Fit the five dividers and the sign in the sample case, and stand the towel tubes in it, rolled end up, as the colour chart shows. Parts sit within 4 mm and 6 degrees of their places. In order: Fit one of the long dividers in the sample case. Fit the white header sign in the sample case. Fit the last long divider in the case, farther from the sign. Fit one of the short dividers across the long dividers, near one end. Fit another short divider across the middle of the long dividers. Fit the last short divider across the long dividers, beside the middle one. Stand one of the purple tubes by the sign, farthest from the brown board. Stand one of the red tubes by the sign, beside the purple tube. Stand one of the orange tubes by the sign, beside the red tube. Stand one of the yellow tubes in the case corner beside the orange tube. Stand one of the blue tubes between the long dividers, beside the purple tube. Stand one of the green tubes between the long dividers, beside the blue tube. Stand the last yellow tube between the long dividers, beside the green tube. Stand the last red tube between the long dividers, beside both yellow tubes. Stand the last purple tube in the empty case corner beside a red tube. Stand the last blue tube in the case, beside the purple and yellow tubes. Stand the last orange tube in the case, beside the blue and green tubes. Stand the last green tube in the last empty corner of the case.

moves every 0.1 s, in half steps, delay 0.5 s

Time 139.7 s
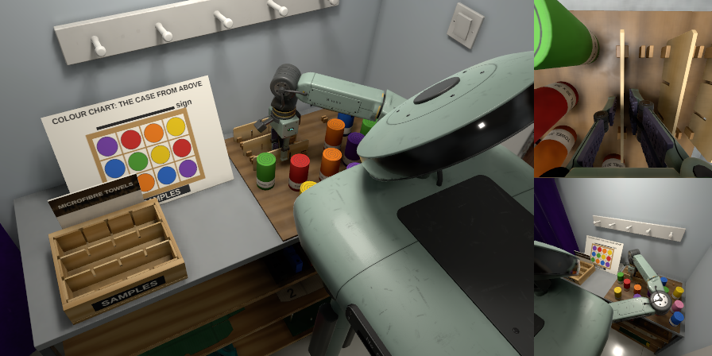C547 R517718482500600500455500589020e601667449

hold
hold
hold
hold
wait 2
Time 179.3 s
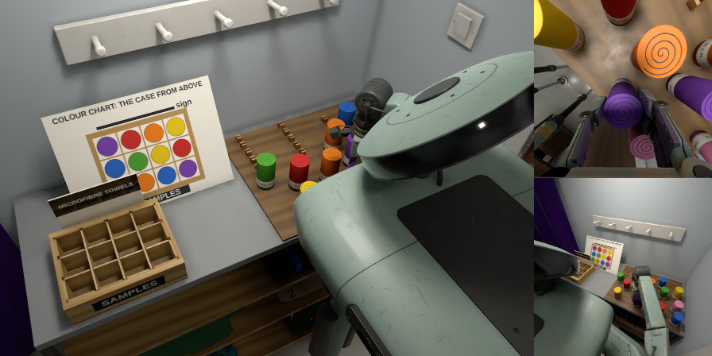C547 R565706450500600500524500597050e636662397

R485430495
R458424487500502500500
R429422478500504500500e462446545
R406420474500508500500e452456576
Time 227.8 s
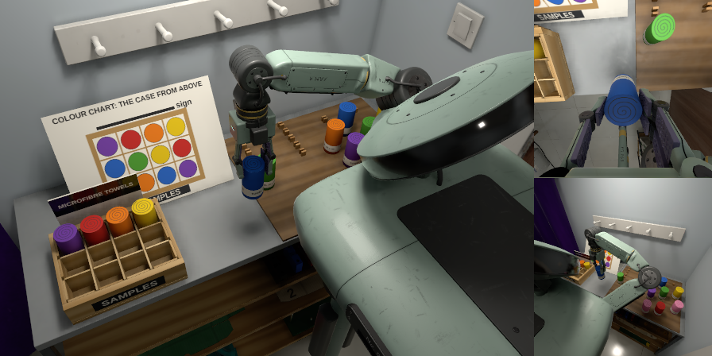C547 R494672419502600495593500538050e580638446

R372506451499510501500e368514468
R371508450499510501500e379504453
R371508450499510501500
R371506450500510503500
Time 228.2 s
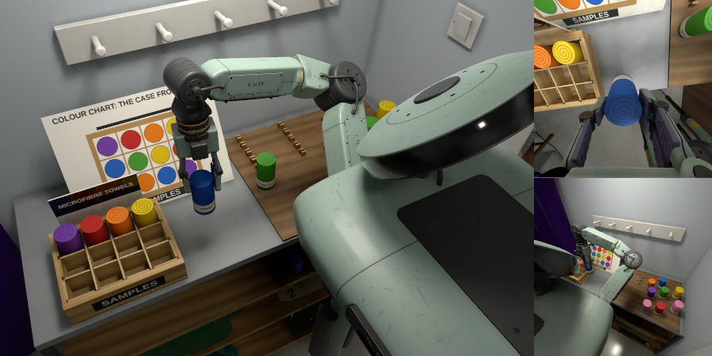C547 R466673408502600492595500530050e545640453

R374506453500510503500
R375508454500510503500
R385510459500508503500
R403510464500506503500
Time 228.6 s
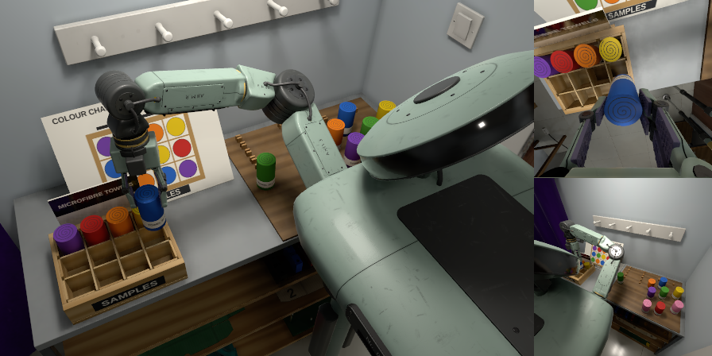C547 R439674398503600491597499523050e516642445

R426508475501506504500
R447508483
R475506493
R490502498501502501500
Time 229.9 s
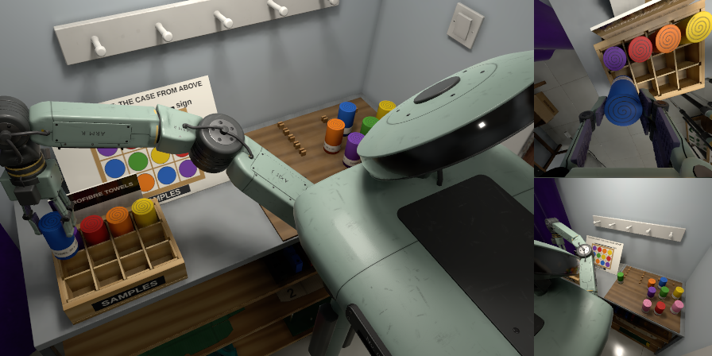C547 R398677383501600490599500512050e479646411

R500554500
R500540500
R500540500
R500552500
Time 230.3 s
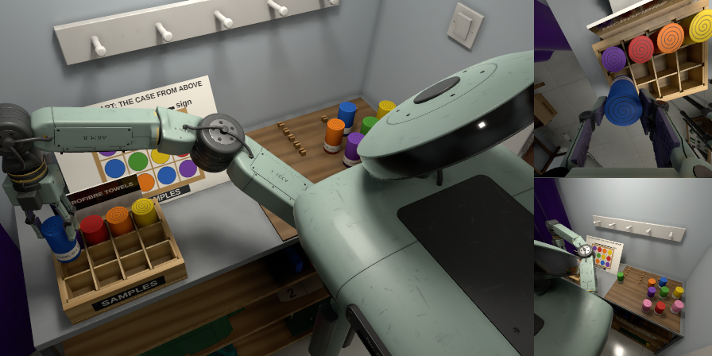C547 R398681382501600492599500512050e479647412

R500554500
R500550500
R500534500
R500520500
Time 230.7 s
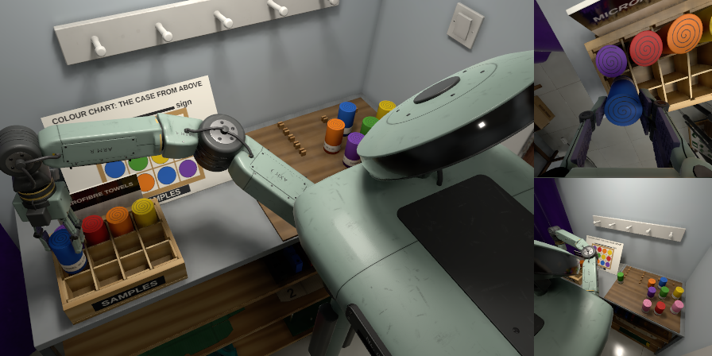C547 R398692382501600493599500512050e480651417

R500508500
hold
hold
R500500500
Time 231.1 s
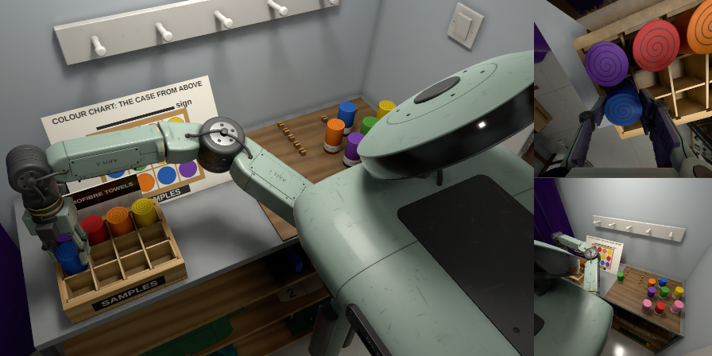C547 R398703382501600493599500512050e480656420

hold
hold
hold
R500500500500500500514
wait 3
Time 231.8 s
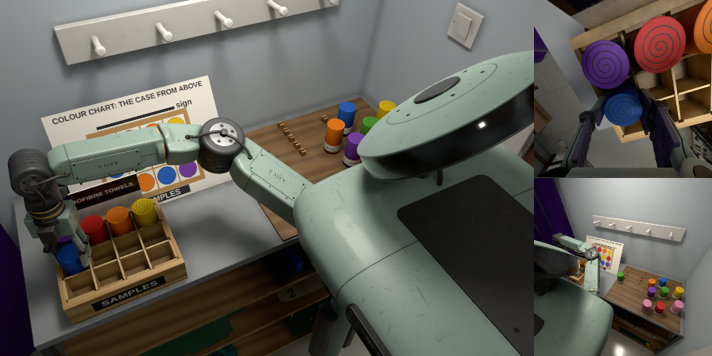C547 R398705382501600492599500512050e480657421

hold
hold
R500496500
R500488500
R500474500
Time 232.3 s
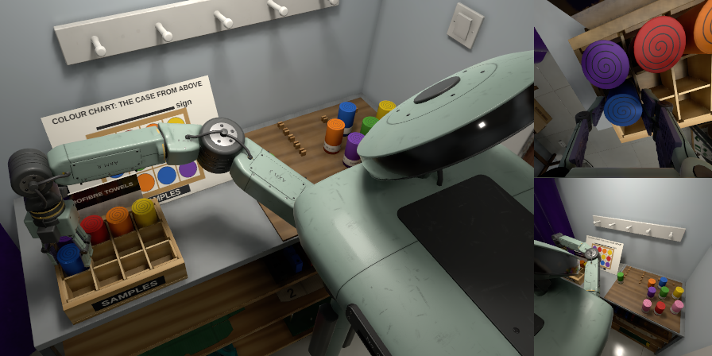C547 R398705382501600493599500512061e480657421

R500462500
R507456505
R523456520501502499500
R544464536501504499500
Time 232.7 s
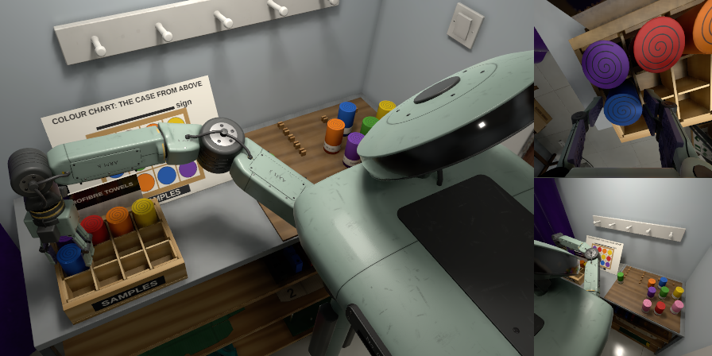C547 R398704382501600492599500512064e480656421

R564472550500506500500
R581480559500508500500
R594486568501508499500
R601490573501508499500e589504581
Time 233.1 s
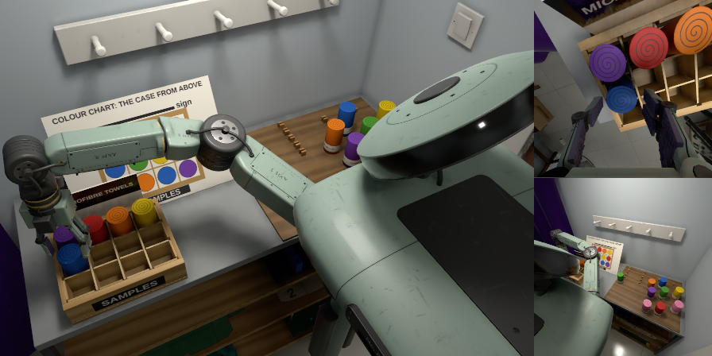C547 R399696383501600493599500512064e480653420

R605494575501510499500e594518580
R609500579501510499500e604510570
R612500579503510497500e615502558
R611502578502512496500e615504547
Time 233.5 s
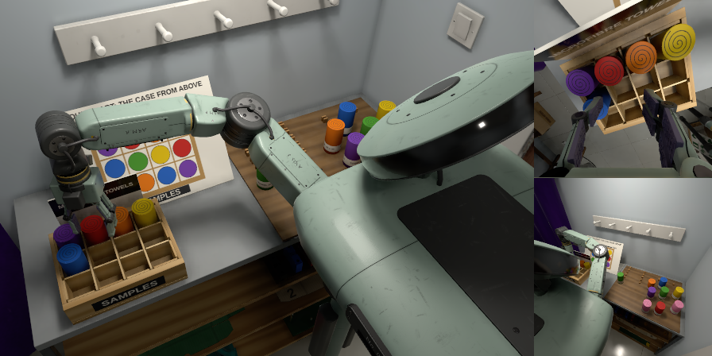C547 R414690395500600494600500507064e492648431

R611504578500512497500e618510538
R611506578501512499500e622514530
R609506576503510497500
R612508579502510496500e627504506
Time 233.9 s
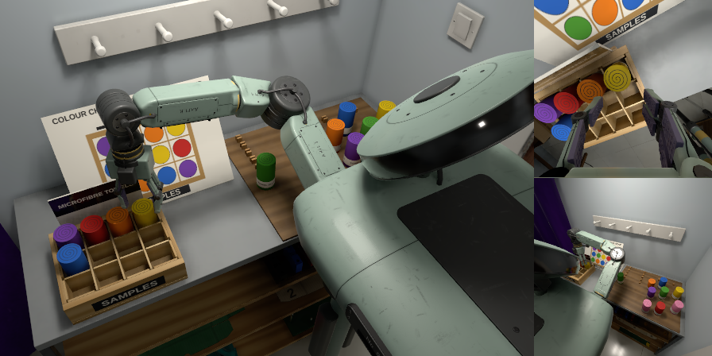C547 R437689411499600496600501500064e515648448

R611508578500510497500e625508498
R609506576501510499500e618522493
R605508575501510499500
R596508567501510499500
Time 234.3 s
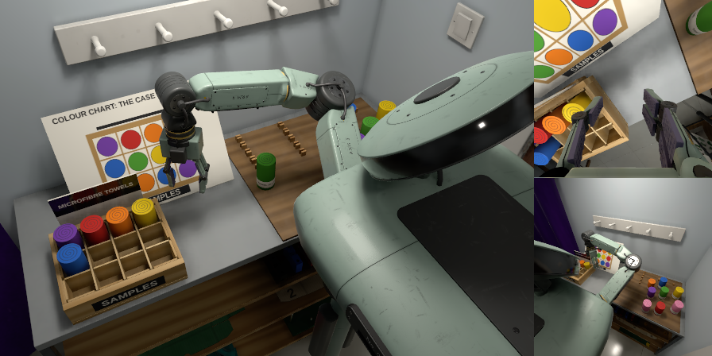C547 R461690428499600497600501491064e541650457

R585506561501508499500e583508473
R570504550501506499500
R552504537501506499500e546498477
R534504523501506499500e532488479
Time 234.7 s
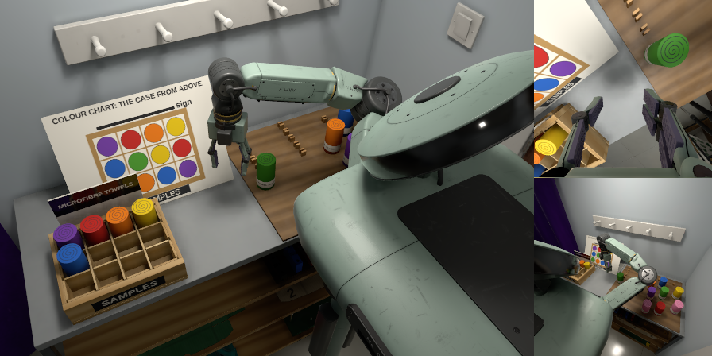C547 R485691445499600498599501484064e569653458

R515502511
hold
hold
hold
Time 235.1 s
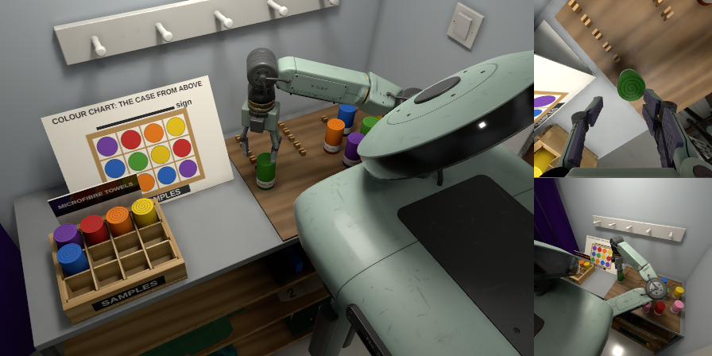C547 R503693457499600499597501478064e588657453

hold
hold
hold
R500510500
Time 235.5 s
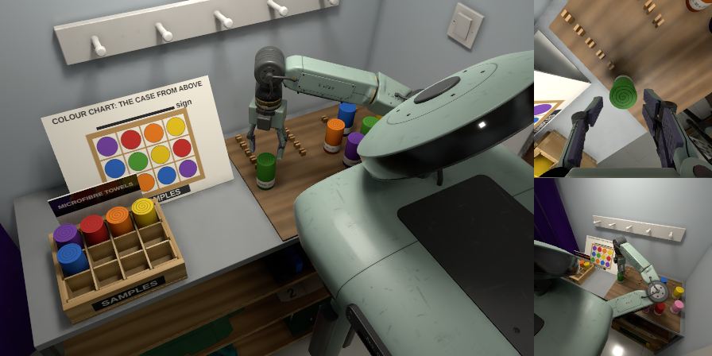C547 R506693459499600500597500476064e593656450

R500522497
R500532497
R500534500
R499534501
R500534500
R500530500
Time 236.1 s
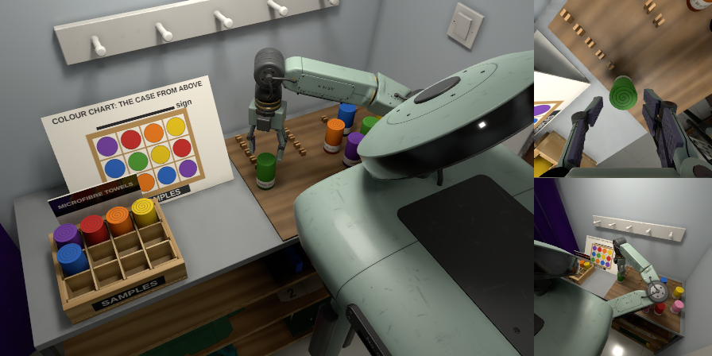C547 R506694459500600500597500476064e593656450

R500524500
R500514500
hold
hold
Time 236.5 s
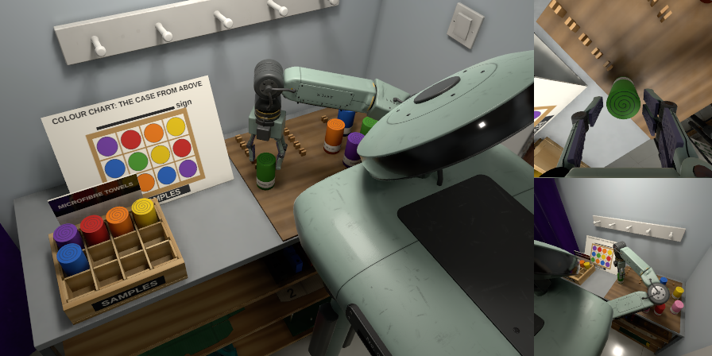C547 R505702459500600500597500476064e594659451

R500500500501500499480
hold
hold
hold
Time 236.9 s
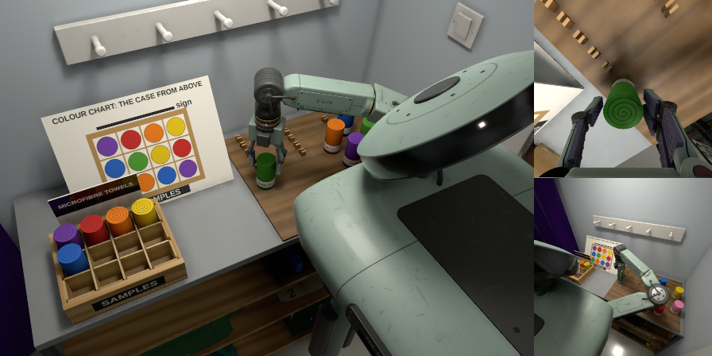C547 R505706459500600500597500476064e594661451

hold
hold
R500496500
R500486500499500501492
R500472500
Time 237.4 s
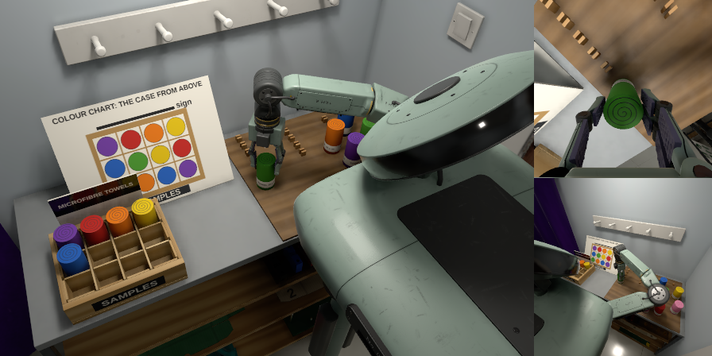C547 R505706459500600500597500476052e594661451

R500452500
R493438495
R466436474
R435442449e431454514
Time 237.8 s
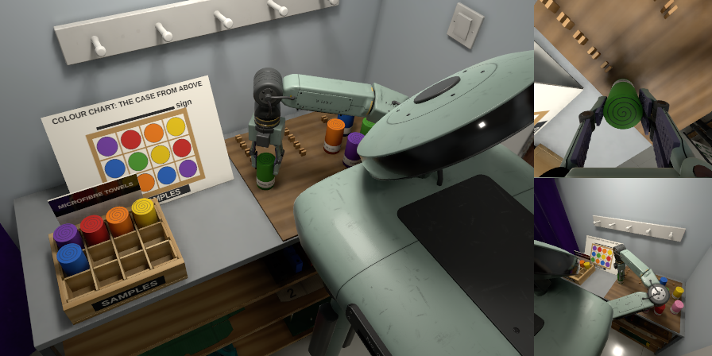C547 R505706459500600500597500476050e594661451

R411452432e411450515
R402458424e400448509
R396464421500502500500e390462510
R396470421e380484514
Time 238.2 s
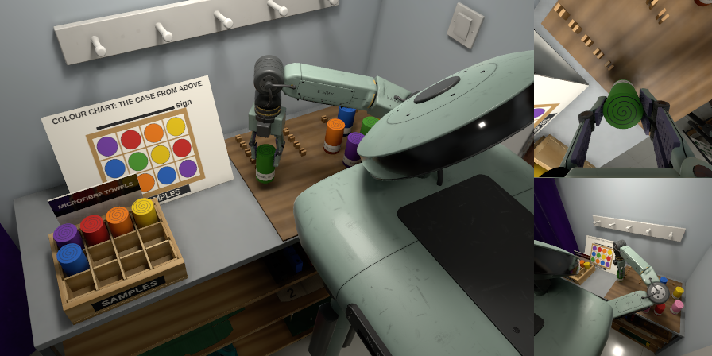C547 R505696458499600500597500476051e593656450

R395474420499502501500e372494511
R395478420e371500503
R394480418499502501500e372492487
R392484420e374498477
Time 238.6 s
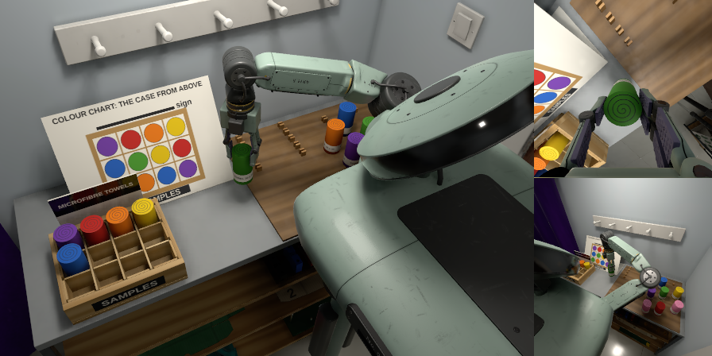C547 R487685445500600500597500476050e574645452

R391486421500502503500e371506468
R391492421e376502456
R389496422500502503500e385494442
R391500424500502503500e393496432
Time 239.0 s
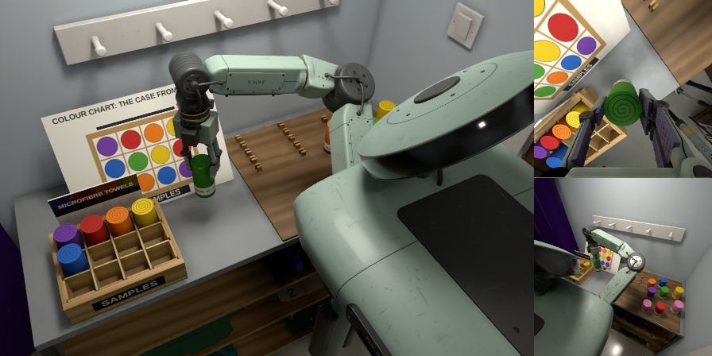C547 R464679427501600500597499474050e546642454

R391504424500502503500e398502426
R399508433e409508426
R425510452501502504500
R453510475
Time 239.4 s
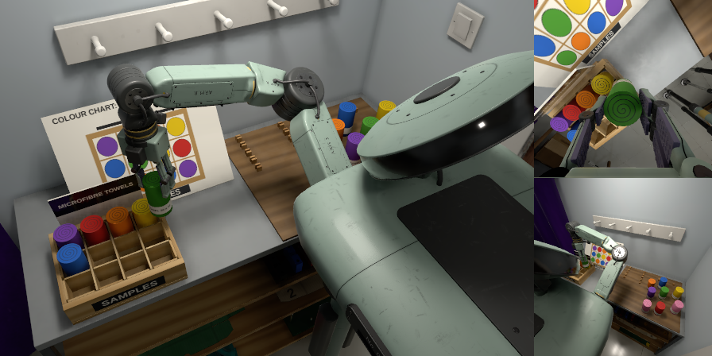C547 R441676409501600499596499473050e518642446

R478506493
hold
hold
hold
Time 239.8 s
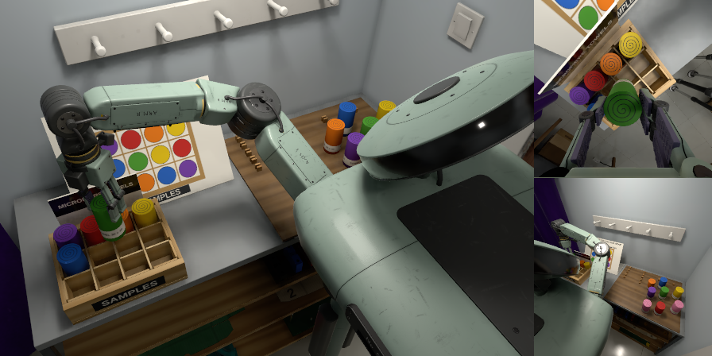C547 R417676393501600499596498472050e495642430

hold
hold
R500500500
hold
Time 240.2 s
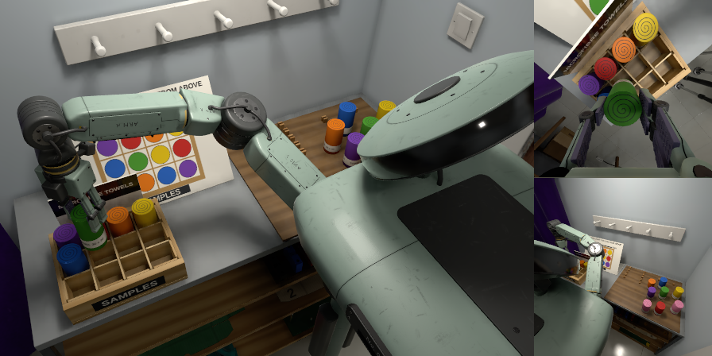C547 R411678389500600499596500471050e490643425

hold
R500494497507500499500
R500488497511500498500
R500490497510500499500
R500496500
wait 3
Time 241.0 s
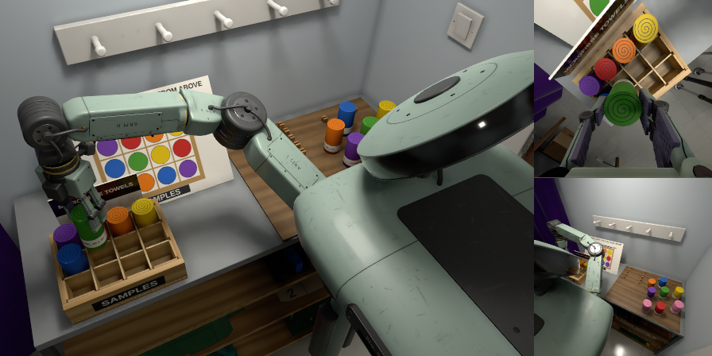C547 R411677389500600501596500471050e490642424

R500514500
R500530500
R501550501
R500562500
R499554501
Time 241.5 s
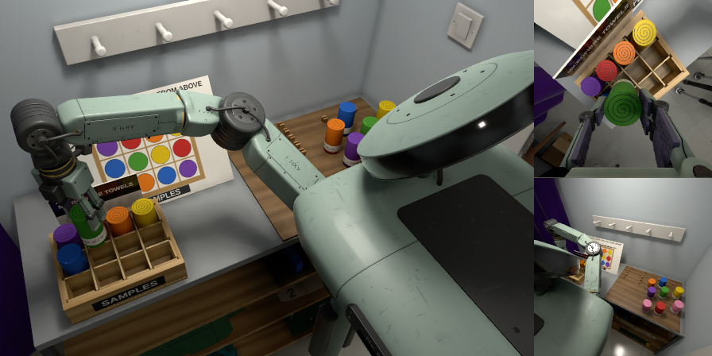C547 R411676389500600505596501471050e489641422

R500540500
R500544500
R500552500
R500554500
